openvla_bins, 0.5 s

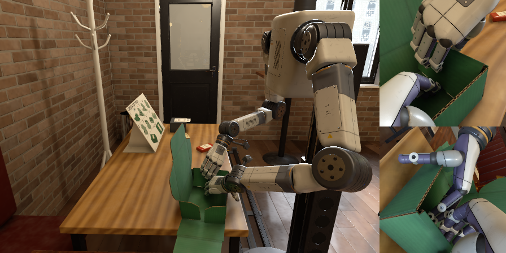R 87 212 1080, -43 84 33, -18 28 -94, 24, tips 14 27 124, 21 64 125, 4 67 126, -12 67 122, -28 69 109. L 139 273 1019, 26 69 68, 80 23 -55, 96, tips 15 13 123, 21 -105 125, 4 -107 125, -10 -107 121, -28 -105 102. Base. Camera 1413, 0 -95 -33

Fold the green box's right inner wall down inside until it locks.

128 128 128 128 128 128 24 129 128 129 128 130 128 128 128 128 128 128 128 128 128 128 128 133 129 128 128 128 254 128 128 128 128 127 128 128 128 128 128 129 128 128 128 128 128 128 128
